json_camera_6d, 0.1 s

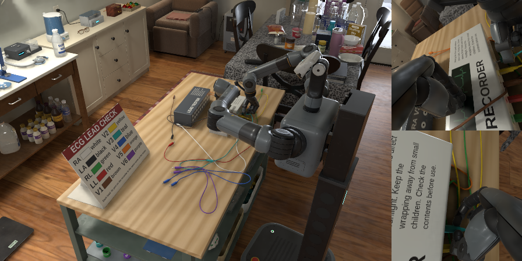R 292 -90 2052, -36 90 24, 73 11 68, 0, tips 15 34 108, 25 54 110, 6 45 63, -14 43 56. L 154 -122 1980, 1 83 56, -6 56 -82, 0, tips 15 -43 122, 24 -49 124, 6 -50 124, -13 -51 121. Base. Camera 1129, 0 -82 -57
{"right": {"position": [0.292, -0.090, 2.052], "rotation": [-0.583, -0.416, 0.698, 0.729, 0.110, 0.675], "gripper": 0.000, "thumb": [0.015, 0.034, 0.108], "index": [0.025, 0.054, 0.110], "middle": [0.006, 0.045, 0.063], "ring": [-0.014, 0.043, 0.056]}, "left": {"position": [0.154, -0.122, 1.980], "rotation": [0.998, 0.026, -0.049, -0.055, 0.564, -0.824], "gripper": 0.000, "thumb": [0.015, -0.043, 0.122], "index": [0.024, -0.049, 0.124], "middle": [0.006, -0.050, 0.124], "ring": [-0.013, -0.051, 0.121]}, "base": [0.000, 0.000, 0.000]}

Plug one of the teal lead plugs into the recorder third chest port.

{"right": {"position": [0.285, -0.090, 2.052], "rotation": [-0.589, -0.405, 0.700, 0.729, 0.108, 0.676], "gripper": 0.000, "thumb": [0.018, 0.043, 0.104], "index": [0.024, 0.045, 0.104], "middle": [0.006, 0.045, 0.064], "ring": [-0.013, 0.042, 0.057]}, "left": {"position": [0.153, -0.110, 1.986], "rotation": [0.998, 0.023, -0.051, -0.055, 0.556, -0.829], "gripper": 0.000, "thumb": [0.019, -0.059, 0.117], "index": [0.023, -0.041, 0.120], "middle": [0.006, -0.046, 0.122], "ring": [-0.013, -0.051, 0.121]}, "base": [0.000, 0.000, 0.000]}
